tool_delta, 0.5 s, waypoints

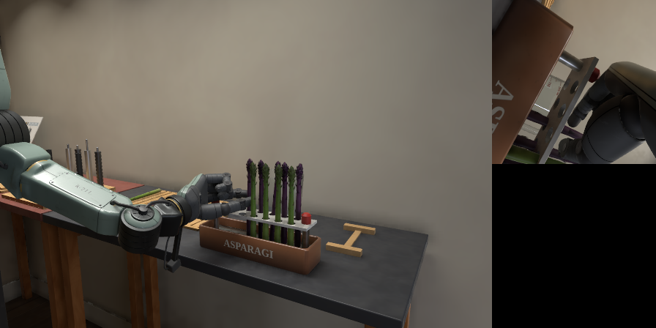R -4 227 792, 96 0 27, -26 -19 95, 8, tips 19 37 148, 21 76 151, 8 52 85, -13 48 79. Base. Camera 354, 0 18 98, 100 0 0

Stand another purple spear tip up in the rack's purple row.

R490510461497510497492t501505500i500494498m500501502r500500499 B500500500
